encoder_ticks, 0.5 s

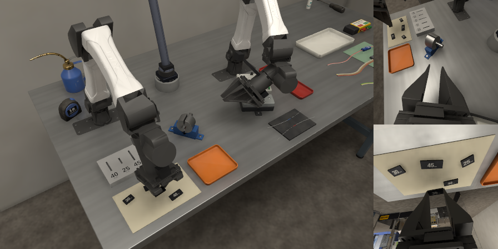R joints 3 17 101 40 87 -3, 451 -273 52, 37 7 -93, -12 99 2, 34. L joints 17 7 119 47 39 79, 296 62 121, -16 -77 -62, -89 39 -25, 27. Camera 870 -440 731, -61 37 -70, 52 85 1
2084,2245,3193,2508,3042,2011,34,2238,2133,3406,2583,2488,2948,27

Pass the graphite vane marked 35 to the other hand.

2180,1994,3304,2501,2887,1878,31,2288,2203,3169,2668,2488,2620,27
